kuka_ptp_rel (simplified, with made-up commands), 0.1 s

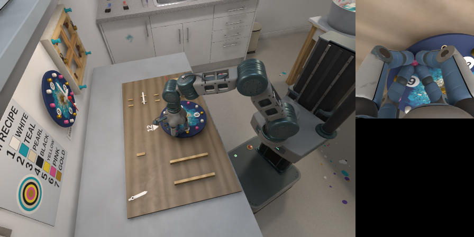R joints -23 62 30 84 0 66 93, 556 -208 65, 0 0 -100, -66 -75 0, 11, tips 0 -15 157, 15 0 157, 0 15 157, -15 0 157. Torso joints 542. Base. Camera 786 300 839, -27 -57 -77, -87 50 -6

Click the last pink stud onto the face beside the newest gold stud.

PTP_REL {A1 1.61, A2 -0.36, A3 -0.44, A4 -1.18, A5 0.10, A6 1.68, A7 -1.35}
GRIP(18.0)
SET_thumb({thumb_x 0.0, thumb_y -1.4, thumb_z -0.3})
SET_index({index_x 1.6, index_y 0.0, index_z 0.1})
SET_middle({middle_x 0.0, middle_y 1.6, middle_z 0.1})
SET_ring({ring_x -1.7, ring_y 0.0, ring_z 0.1})
